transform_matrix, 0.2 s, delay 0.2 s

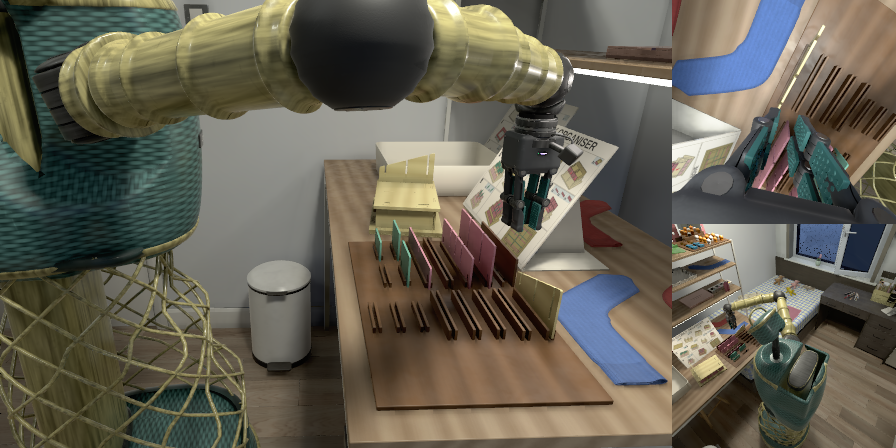R 759 -315 168, 1 0 -100, -100 -5 -1, 22. Base. Camera 299 -1028 460, 17 91 -37, 98 -18 1
matrix: 0.052 -0.999 0.008 0.759 -0.999 -0.052 -0.005 -0.315 0.005 -0.007 -1.000 0.168; gripper: 0.022
base: 0.000 0.000 0.000

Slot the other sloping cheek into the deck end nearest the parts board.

matrix: -0.124 -0.992 0.006 0.763 -0.992 0.124 -0.010 -0.384 0.009 -0.007 -1.000 0.145
